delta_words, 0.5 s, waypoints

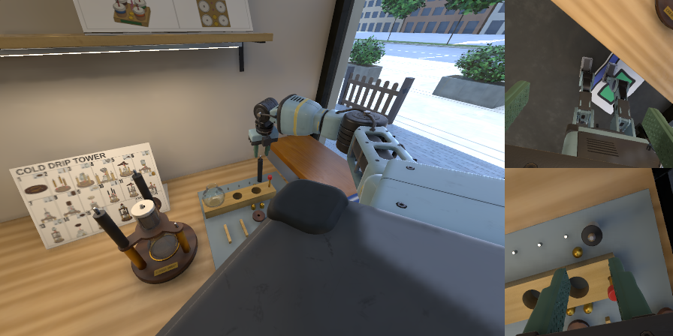R 39 436 661, -5 99 16, 95 0 31, 38. L -323 166 -24, 0 100 0, 64 0 77, 110. Base. Head -50 38. Camera 635, 0 62 79, 100 0 0

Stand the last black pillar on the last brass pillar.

R right 5 down 3 away 10 tipaway 0 L right 0 B500500500 E500499
